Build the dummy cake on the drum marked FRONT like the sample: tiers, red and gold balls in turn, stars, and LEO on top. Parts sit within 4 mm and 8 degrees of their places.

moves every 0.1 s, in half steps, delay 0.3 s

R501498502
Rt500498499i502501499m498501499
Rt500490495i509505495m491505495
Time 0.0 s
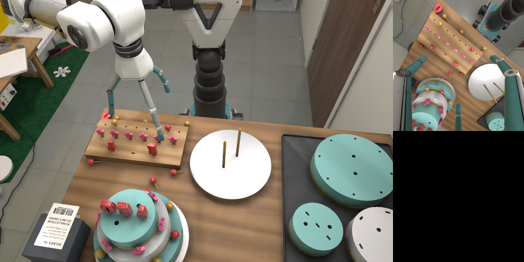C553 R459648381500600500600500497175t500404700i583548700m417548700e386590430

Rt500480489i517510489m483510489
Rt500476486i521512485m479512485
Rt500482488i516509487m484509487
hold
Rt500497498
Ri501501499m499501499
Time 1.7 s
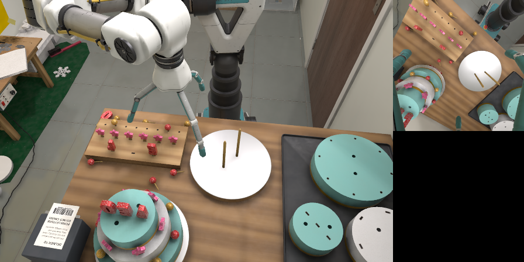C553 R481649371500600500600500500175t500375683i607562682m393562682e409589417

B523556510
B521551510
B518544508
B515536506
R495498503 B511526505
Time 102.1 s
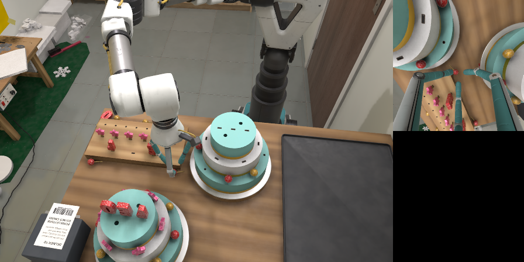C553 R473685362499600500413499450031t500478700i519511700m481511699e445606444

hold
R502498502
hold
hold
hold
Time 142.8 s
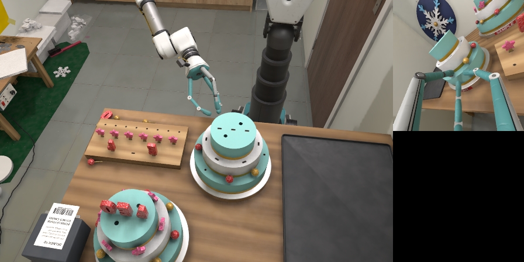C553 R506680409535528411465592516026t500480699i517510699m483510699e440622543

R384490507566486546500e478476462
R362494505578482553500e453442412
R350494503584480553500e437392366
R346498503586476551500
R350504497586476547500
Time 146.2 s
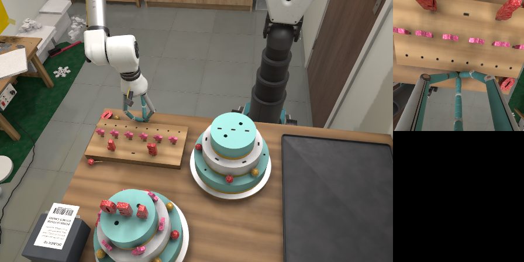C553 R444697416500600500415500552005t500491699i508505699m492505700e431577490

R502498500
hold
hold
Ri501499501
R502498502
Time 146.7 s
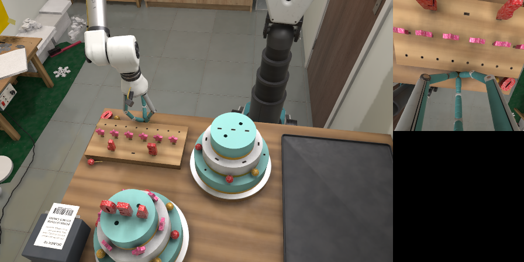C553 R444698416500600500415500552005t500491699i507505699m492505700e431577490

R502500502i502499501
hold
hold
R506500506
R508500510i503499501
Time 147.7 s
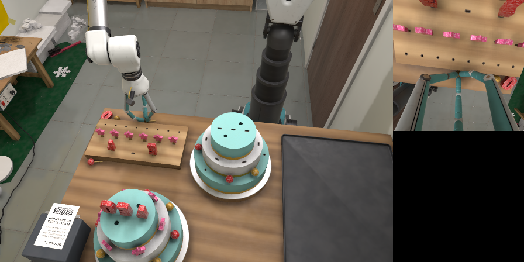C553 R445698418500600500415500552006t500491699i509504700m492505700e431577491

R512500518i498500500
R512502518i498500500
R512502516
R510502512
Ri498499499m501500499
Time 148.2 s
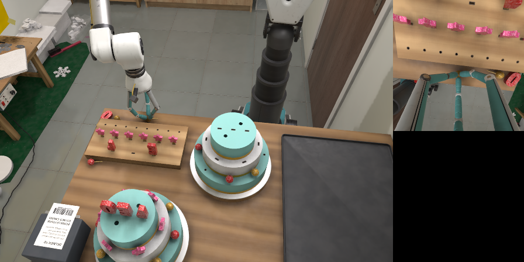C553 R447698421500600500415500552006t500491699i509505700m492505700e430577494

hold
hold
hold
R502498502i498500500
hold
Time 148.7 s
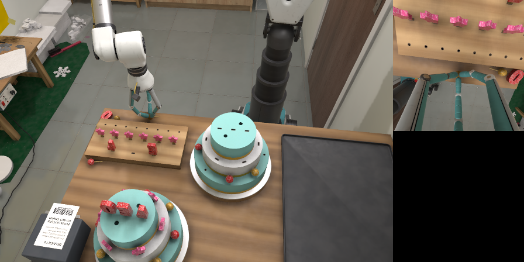C553 R448699422500600500415500553005t500491699i508505699m492505699e430577495

Rm501500500
R502494502t500493501i504503500m496503501
R502490502t500491501i505503500m495503501
R502480502t500493500i505503500m495503500
R504470500t500499499m498501500
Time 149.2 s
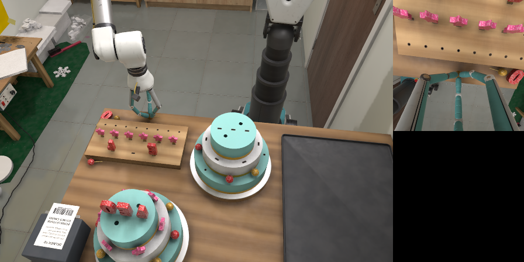C553 R448699422500600500415500552005t500491699i508505700m492505699e430578495

R504456508t500502499i501500500
R504446522
R504440536t500501500
R504440544
R504448538
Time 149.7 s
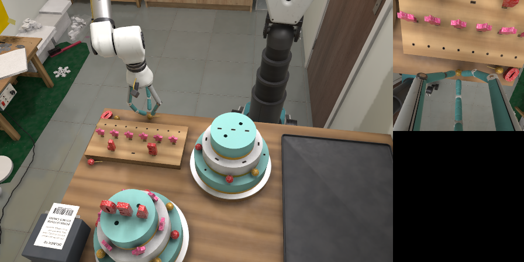C553 R448694423500600500415500553018t500485699i513508700m487508700e430577497

R504464526
R504478514
hold
hold
R502496502
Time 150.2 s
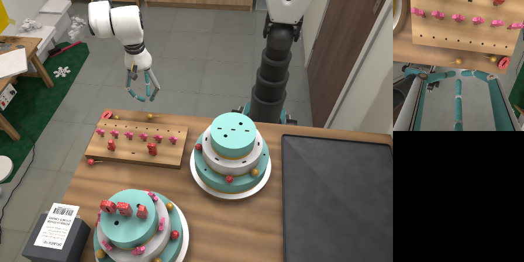C553 R448684430500600500415500552017t500485699i513508700m487508700e429581511

hold
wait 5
R504468502t500494500i505503500m495503500
R504438502m494503500
R504416502t500495500
R502414502i502501500
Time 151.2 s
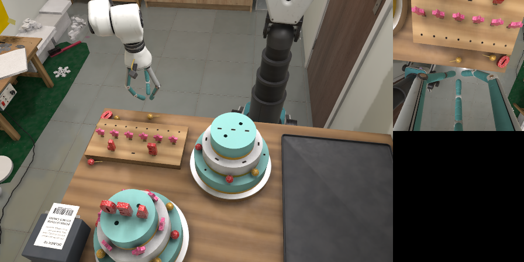C553 R448683430500600500415500552017t500485699i513508700m487508700e429581512

R502436502e500512518
hold
hold
hold
hold
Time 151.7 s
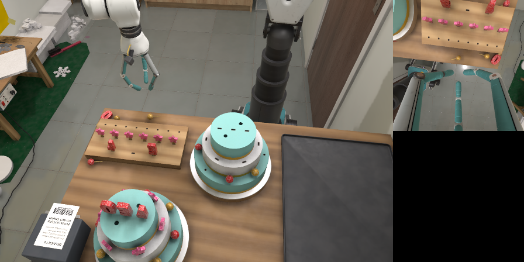C553 R448671430500600500415500552030t500479699i518511700m481511700e429582516

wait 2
R500498502500498500500
R498498502
R494498504
R492498506500496498500e500514512
R488498510e500516518
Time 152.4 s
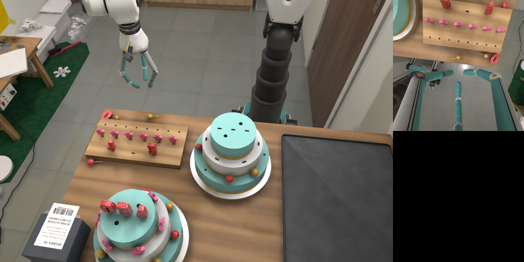C553 R448668431500600500415500552030t500479699i518511700m481511700e429583516

R486500510500494496500e500516518
R484502512502494496500e500516518
R484504514502492494500e502514516
R482504514502490494500e500522518
R480504512500490492500e502524520
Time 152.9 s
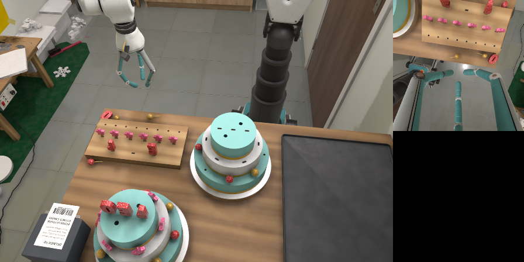C553 R445668432502600500413502550030t500479699i518511700m481511700e429584518

R482506514500488492500e500528518
R482510514500486492500e502530514
R486510512500484490500
R486512510500484488500
R490514506498482488500
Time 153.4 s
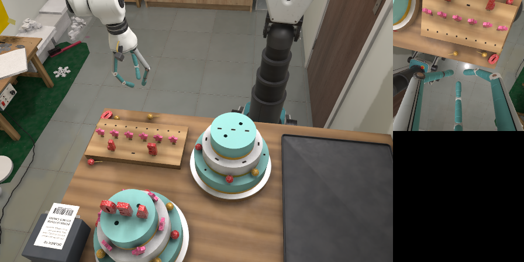C553 R441670435507600501410506543030t500479699i518511700m481511700e429587521

R492516506498480486500
R496516502498476486500e502518502
R498516500496474486500
R500516496496472486500
R502516490494472486500e504588488
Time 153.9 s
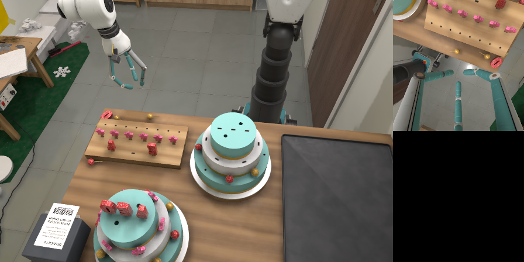C553 R439673436516599503406514532030t500479699i518511700m481511700e429596523

R504514486494470484500e498548482
R510516480492466484500e498560476
R516524474492460482500e496548458
R518530464492454482500e496548450
R516520460492450484500e494532442
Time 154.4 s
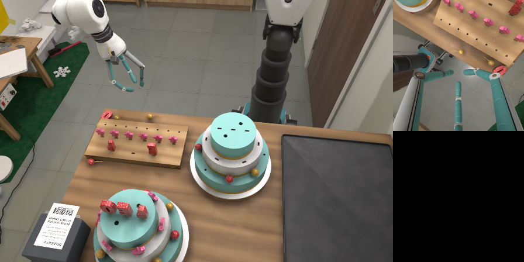C553 R438675436525597503404524516030t500479699i518511700m481511700e429598523

R514508464492454486500e496522448
R512498470492460490500e496508452
R510494472492462490500e498504460
R506492472490464492500e498502460
R504490470492464494500e498496456
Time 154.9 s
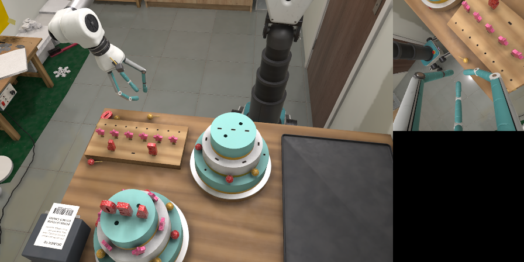C553 R441679430534594507407535486030t500479699i518511700m481511700e429605515

R502486472492464494500e498490456
R500482472492466496500e498486456
R496478474492468498500e500486462
R494476478492470498500e500484466
R494474480494472500500e500480464
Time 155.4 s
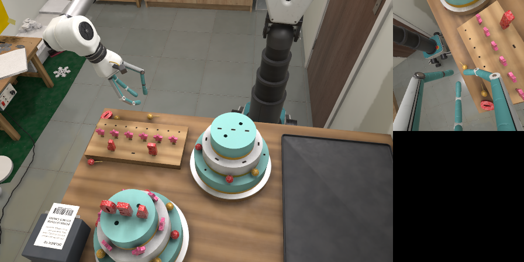C553 R442678424537592511416538461030t500479699i518511700m481511700e428605506

R492474482494474500500e500478468
R490474482496474500500e502476470
R488474484496476500500e502476470
R488474488496480502500e502480476
R490474490496482502500e500480476
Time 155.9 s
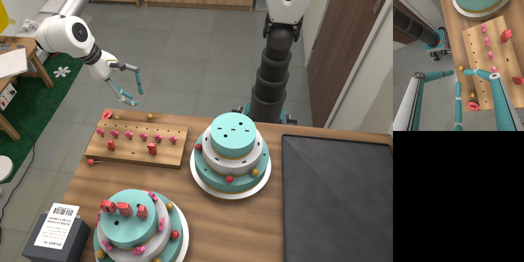C553 R440673420536592514427537443030t500479699i518511700m481511700e428601499

R490474492496484502500e502482484
R490476494498486502500e502484484
R492478494498488502500e502484486
R494484496e502486488
R496486496498494502500e502490494
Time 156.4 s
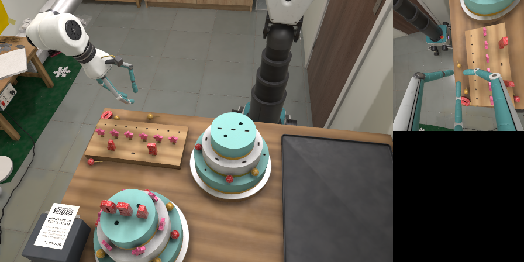C553 R437669417533593516436535432030t500479699i518511700m481511700e428596494

Re500496492
R500494502
R502496502500498500500
hold
hold
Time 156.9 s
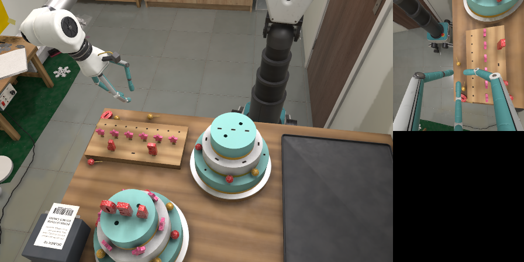C553 R435666416531593517439534428030t500479699i518511700m481511700e429594492

hold
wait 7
R510518506498498500500
R518542510498494498500
R528576518496488498500
R536598520494482496500
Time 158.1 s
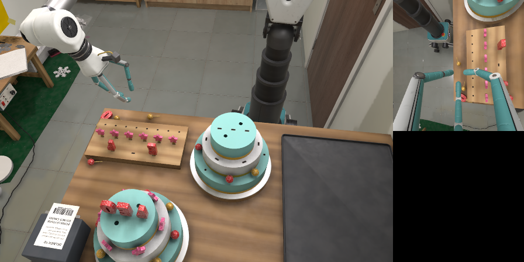C553 R435666416531593517440534428030t500479699i518511700m481511700e429594492

R540606522492480496500
R538602522492480496500
R534586520494486498500e500518506
R528568516496490498500
R518540510
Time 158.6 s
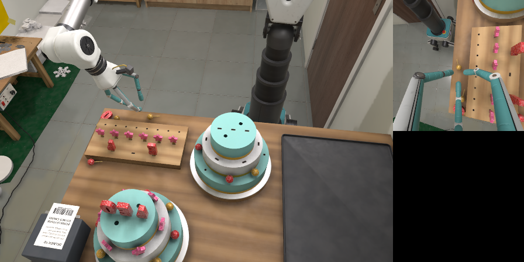C553 R441683419532593517448533421030t500479699i518511700m481511700e429598494

R510520506
hold
hold
hold
hold
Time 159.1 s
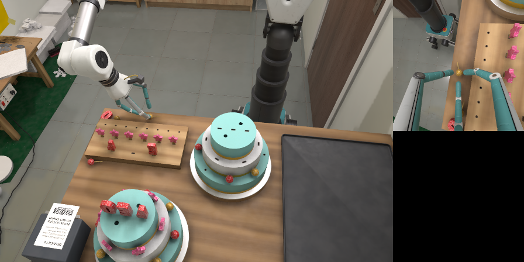C553 R445695422532593517453531417030t500479699i518511700m481511700e429601495

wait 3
R506506502
R508516504
R512524506
R512526506
R512522506
R510516504
R506508502
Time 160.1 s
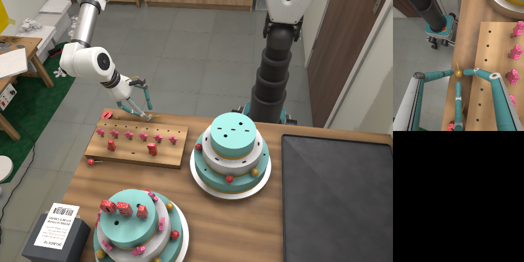C553 R446697422532593517453531418030t500479699i518511700m481511700e429601495

hold
hold
hold
Rt500502500i497498500m503498500
Rt500505500i495497500m505497500
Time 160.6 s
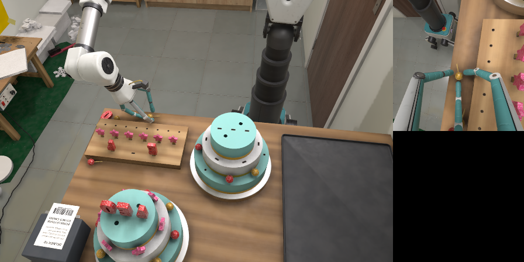C553 R447701423532593517453531418030t500479699i518511700m481511700e429602494

hold
Rt500505500i495497500m505497500
Rt500505500i495497500m505497500
Rt500501500i498499499m502499499
Rt500504498i493496497m507496497
Rt500508497i488493495m512493495
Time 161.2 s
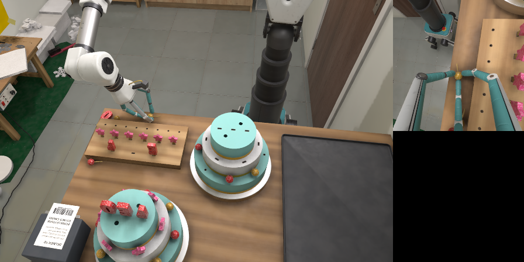C553 R447701422532593517453531418019t500484700i514508700m486508700e429602494

Rt500510496i488493495m513493495
R504490502t500509497
R504480502
R504460500500504502500
R504440496502512500500
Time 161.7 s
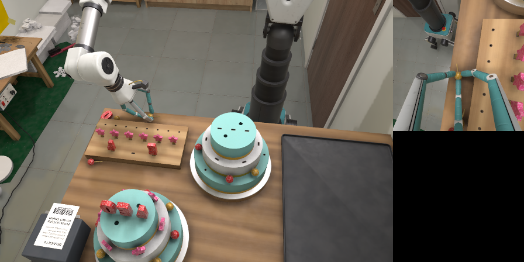C553 R447701423532593517453531418015t500486699i512507699m488507699e429602494

R506424480510536500500
R510416462520564498500
R514420444528586498500
R518430434534598496500e506488456
R523440426538602494500e508490444
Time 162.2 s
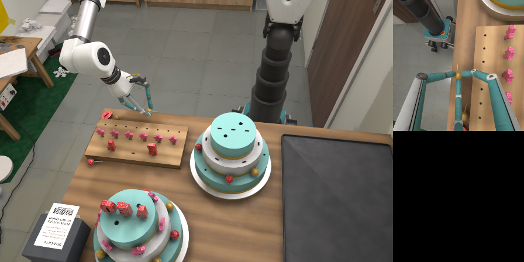C553 R447691421534593516444533424014t500486698i512507699m488507699e428600496

R525448422540602494500
R529456418544602492500
R531460418548600492500
R535466416550600490500m509493496
R539470416554598488500
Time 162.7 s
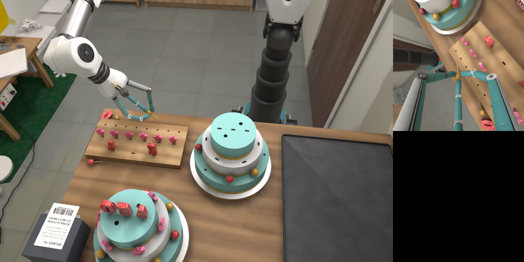C553 R452678406546588511413547487013t500487698i511506699m489507699e430598487

R543476416556596488500e526506430
R547480420558594486500e526506430
R553484422560592486500
R555486424564590484500
R559486424566588484500
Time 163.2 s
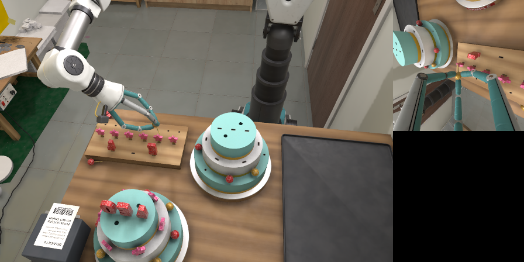C553 R460671388559580506434544561013t500487698i511506698m489506699e434599473

R561486428570586483500
R564484430572584481500
R566484432574582481500
R570486434576578479500
R576494441576574479500
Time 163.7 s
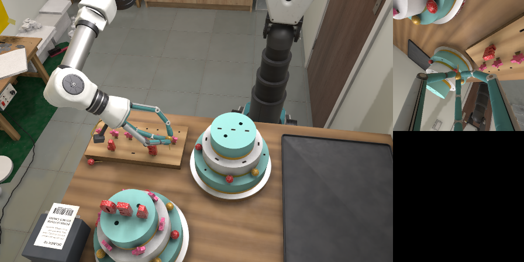C553 R470669373569572502484513598012t500487698i510506698m489506699e440601460

R580510451566562480500i492494497m510495496
R580528465554550484500e522522472
R570540484534530490500e514524488
R554540496518516494500e508522496
R532528504
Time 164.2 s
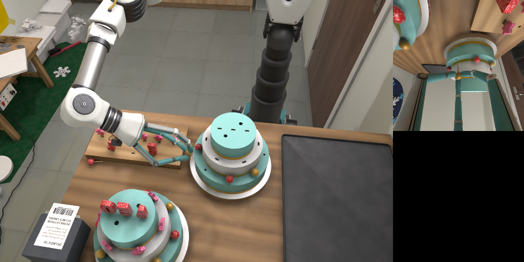C553 R485667360579562497534461586012t500487698i510506698m489506699e446605449

hold
Ri491494497m508494497
hold
hold
hold
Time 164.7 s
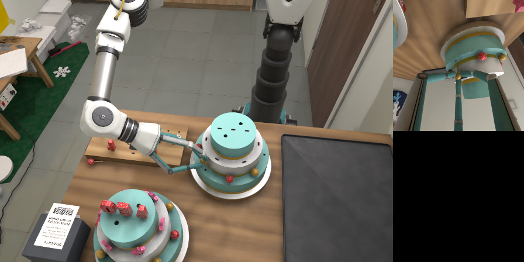C553 R495674357581558496542447573012t500487698i511506698m490506698e448608448

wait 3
R504498502
R504502500
R504504498
R504506498
R504506500
R502506502
R502504502
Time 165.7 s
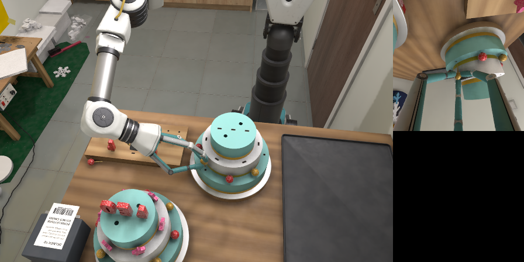C553 R495674357581558495542447573012t500487698i511505699m489506699e448609448

R504504502
R506504502
R508502504
R508500504
R508500502
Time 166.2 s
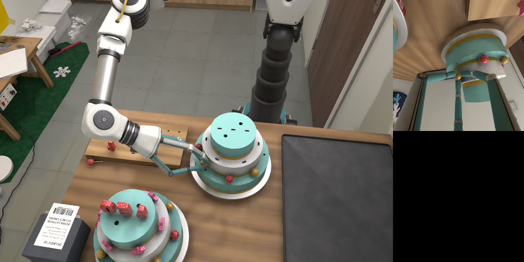C553 R495676357581558496542447573012t500487698i511505699m489506699e449610447

R506498498
R504500498
R502500498m508493497
R502504504498500502500
R502506506
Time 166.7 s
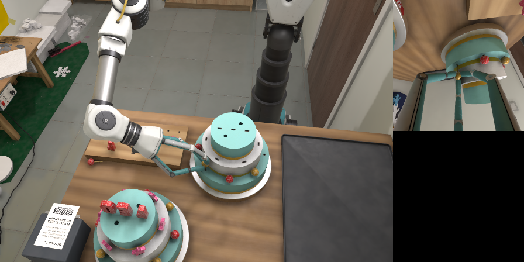C553 R496677357581558495542447573012t500487698i511505699m489506699e449610447

R504508506
R504510504498500502500
R504510504
R504510504
R504508504
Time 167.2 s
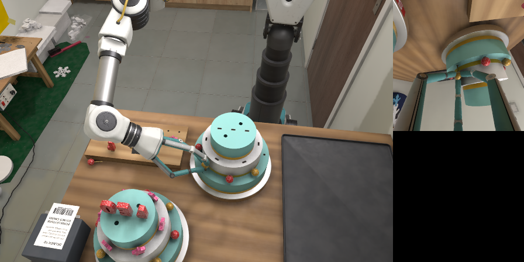C553 R496678357581559495543448574012t500487698i510505699m489505699e449610447

R504508502
R504508502
R504506502
hold
hold
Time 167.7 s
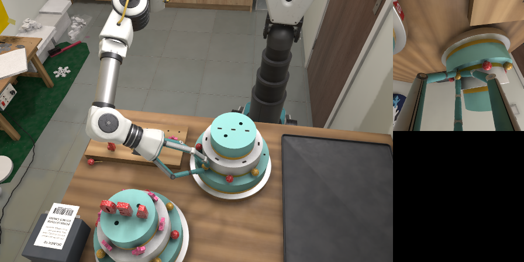C553 R496680357580559495543448574012t500487698i510505699m489505699e449611448

hold
Rt500506498i494496497m506495497
Rt500502499i498499499m502498499
Rt500499500i501500500m499500500
Rt500499500i501501500m499501500
Rt500498500i502501500m498501500
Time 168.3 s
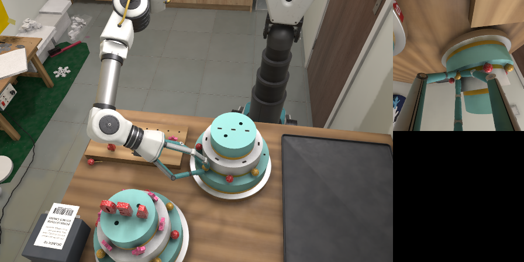C553 R496682357580559495543448574012t500486698i511505699m489505699e449612447

Rt500498500i502501500m498501500
Rt500496500i503502500m497502500
Ri504502500m496502500
Ri504502500m497503500
Rt500499501i503502501
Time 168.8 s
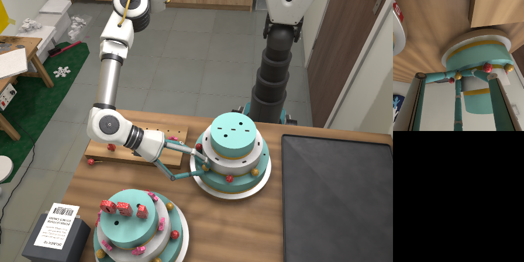C553 R496682357580559495543448574019t500483698i513507699m486507699e449612447

Rt500499501m499501501
hold
Ri500501500m499500500
hold
R502496502
R498494502
R492490504
R476478504498500502500
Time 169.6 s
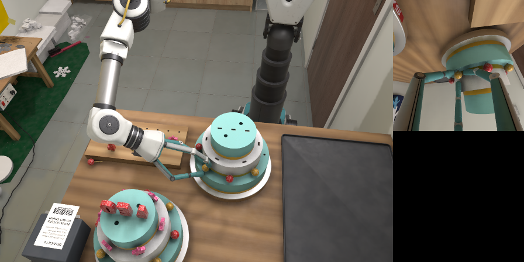C553 R496682357580559495543448574028t500480699i518510699m482510699e449612447

R454468508498500504500
R422466513492494514500
R396470521488488526500
R372478527482480540500t500499500
R360486531478474548500
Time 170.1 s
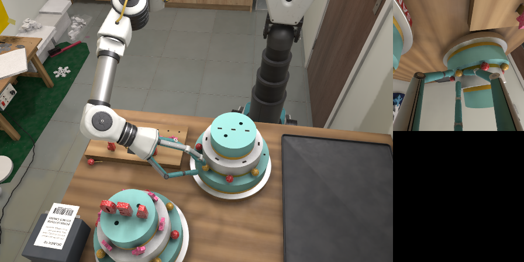C553 R492679357580560494543449574028t500480699i518510699m482510699e448611448

R356492535478468552500e490450508
R354498535480466554500e492454504
R354502535484464556500e496458506
R356506535486464556500e496464508
R356510535488462556500
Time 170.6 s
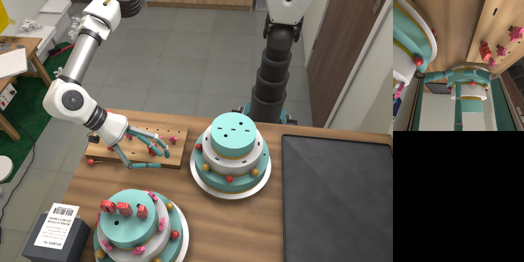C553 R466677362563577495543470586029t500479699i518510699m482510699e445602451

R358514535490462554500
R358520535494460554500
R362526535496462552500
R378530531498466544500
R396534527500474534500
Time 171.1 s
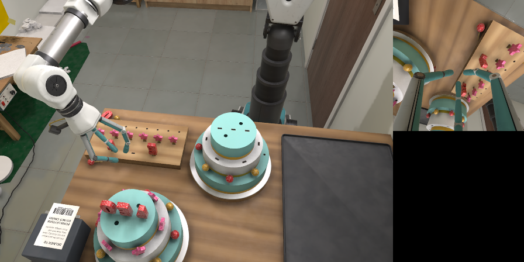C553 R433680369530595498525494597029t500479699i518510699m482510699e443594454

R428538519500484522500
R458540512500490514500
R482528508
hold
hold
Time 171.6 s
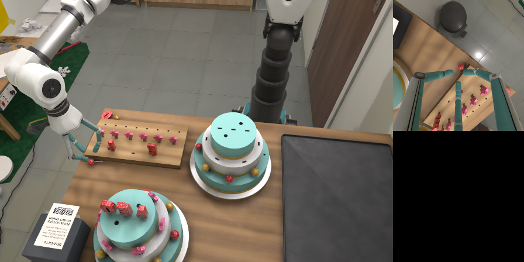C553 R405688375502600500504500600029t500479699i518510699m482510699e442594455

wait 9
R506496504
hold
hold
hold
R504500504t500503500i498499500m502499500
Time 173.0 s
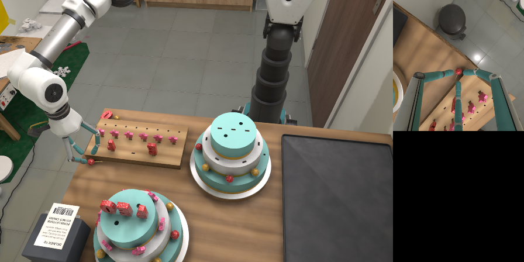C553 R403691375500600500502500600029t500479699i518510699m482510699e442596454

R504504506t500508500i493496500m507496500
R506510506t500512500i490494500m510495500
R504510504t500504499i495497499m505497499
R504512502t500501500i499499500m501500500
R504510502t500500501i500499500m500501500
R504510502t500506499i494497499m506497499
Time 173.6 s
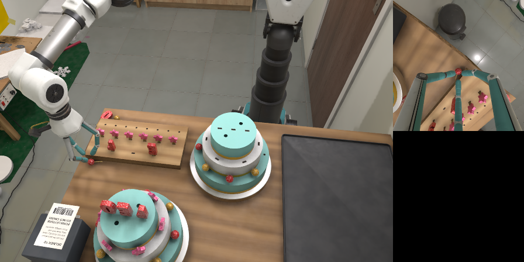C553 R404692376500600500502500600015t500487700i512507700m488507699e442596455

R504510504t500502500i499499500m501499500
R504508504t500503499i498499499m501499499
R504508504t500505499i495497498m505497498
R504506502t500501500i498499500m501499500
R504504502t500503499i495497499m506497499
